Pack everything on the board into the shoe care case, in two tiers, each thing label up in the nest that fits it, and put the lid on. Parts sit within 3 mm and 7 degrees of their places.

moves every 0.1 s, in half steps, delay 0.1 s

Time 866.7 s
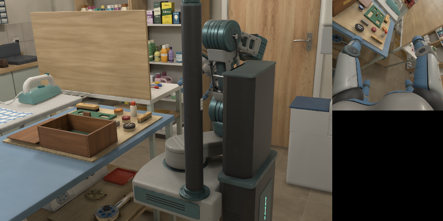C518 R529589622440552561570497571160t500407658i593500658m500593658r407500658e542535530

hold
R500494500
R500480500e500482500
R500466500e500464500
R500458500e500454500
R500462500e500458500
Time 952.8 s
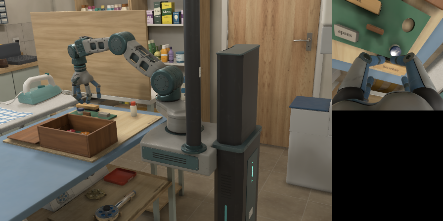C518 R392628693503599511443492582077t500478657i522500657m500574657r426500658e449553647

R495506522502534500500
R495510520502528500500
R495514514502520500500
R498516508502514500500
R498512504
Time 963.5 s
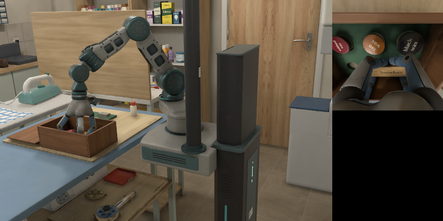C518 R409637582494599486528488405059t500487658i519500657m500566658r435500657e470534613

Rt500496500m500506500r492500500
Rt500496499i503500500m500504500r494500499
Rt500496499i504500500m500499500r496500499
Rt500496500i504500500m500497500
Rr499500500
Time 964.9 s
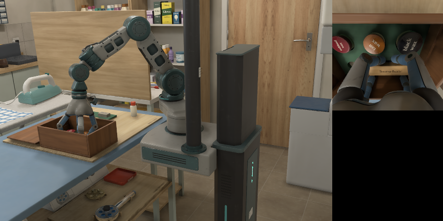C518 R409635582494599486528488405070t500479658i526500657m500568658r432500658e471534614

R513424525t500501500
R522426543504502500500
R531438561506502500500
R541456578506502502500
R546472588508502502500
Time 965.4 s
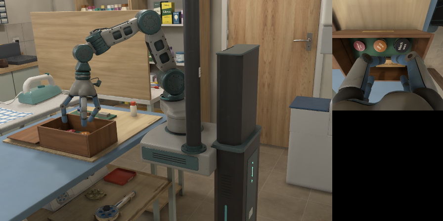C518 R413617591492599489527491404069t500480658i526500657m500568658r430500658e483528619

R550488596508502502500
R550498596508502502500
R550504596508502502500
R550506598508502502500
R548506598508504502500
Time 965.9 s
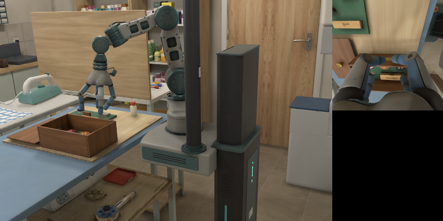C518 R426614616488599495526498403069t500480658i526500657m500568658r430500658e501525625

R550506598510504502500
R550506596510502502500
R550506596508502502500
R550506596508504502500
R548506596510504502500
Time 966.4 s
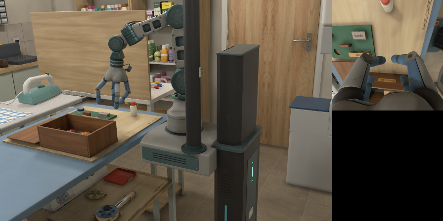C518 R439616642486599502524506403069t500480658i526500657m500568658r430500658e514525627

R548508596510502502500
R548510594508502502500
R544512584508504502500
R535514570
R524518549506502502500e505506514
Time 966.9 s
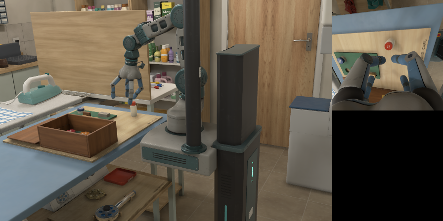C518 R452618667483598509521513403069t500480658i526500657m500568658r430500658e519525628

R515518531
R509512512
hold
hold
hold
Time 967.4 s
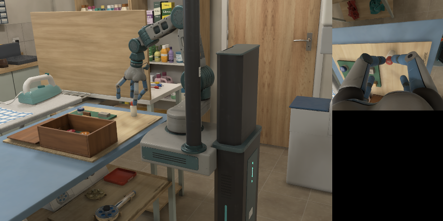C518 R455622675482598512520515403069t500480658i526500657m500568658r430500658e520526630

Rt500494500m500488500r512500500
Rm500484500r517500500
Rm500486501r514500501
Rm500489501r512500501
Rm500490501r510500501
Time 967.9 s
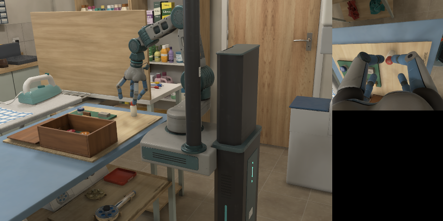C518 R455622674482598512520515403062t500474658i526500657m500555658r443500658e520526630

Rm500489501r511500501
Rm500489500r511500500
Rm500489500r511500500
Rm500488499r511500500
Rm500488499r511500499
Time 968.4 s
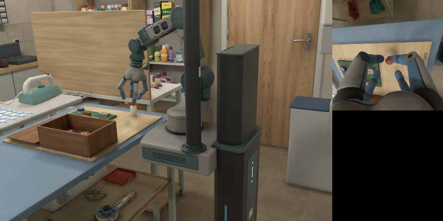C518 R455621674482598512520515403048t500474658i526500657m500541659r458500659e520526630

Rm500489499r512500499
hold
R500502500m500496499
R500518500r503500499
R500534498
